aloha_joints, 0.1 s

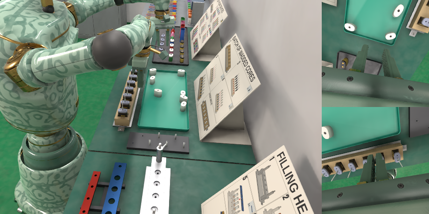R joints 132 29 -107 116 140 -94 117, 430 -99 152, -1 -2 -100, -15 -99 2, 5. L joints 113 49 -86 99 -118 112 -81, 543 233 170, 7 -12 -99, -99 8 -8, 30. Torso joints 226. Base. Camera 411 -941 678, 10 79 -60, 100 -8 5
[1.966, 0.854, -1.505, 1.723, -2.055, 1.958, -1.410, 0.28, 2.296, 0.510, -1.874, 2.021, 2.443, -1.640, 2.046, 0.05, 0.226, 0.000, 0.000, 0.000]

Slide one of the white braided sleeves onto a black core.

[1.965, 0.855, -1.505, 1.723, -2.054, 1.957, -1.411, 0.28, 2.284, 0.348, -1.850, 1.935, 2.448, -1.595, 2.096, 0.06, 0.227, 0.000, 0.000, 0.000]
